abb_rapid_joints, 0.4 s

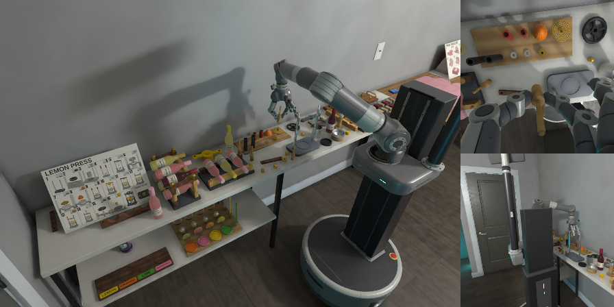R joints 28 54 -72 91 24 89 56, 221 -562 1031, -3 0 -100, -98 17 3, 15, tips 0 -20 175, 30 95 176, 0 18 177, -30 96 176. Torso joints 777. Base. Camera 1191 565 1906, -39 -68 -62, -86 50 -1
MoveAbsJ [28.2,53.5,-72.4,90.9,24.4,88.7,56.0], vmax, fine, tool0;
g_MoveTo 14.6;
Set_thumb [0.0,-19.6,174.8];
Set_index [30.3,95.3,175.8];
Set_middle [0.0,18.3,176.9];
Set_ring [-30.3,95.7,175.7];
Set_torso [777.1];
Set_base [0.0,0.0,0.0];

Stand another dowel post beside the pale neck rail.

MoveAbsJ [24.6,48.4,-74.5,86.7,15.8,96.3,57.0], vmax, fine, tool0;
g_MoveTo 0.4;
Set_thumb [0.0,4.9,163.8];
Set_index [30.3,94.4,176.2];
Set_middle [0.0,-17.7,157.9];
Set_ring [-30.3,94.8,176.0];
Set_base [-0.1,0.0,0.0];
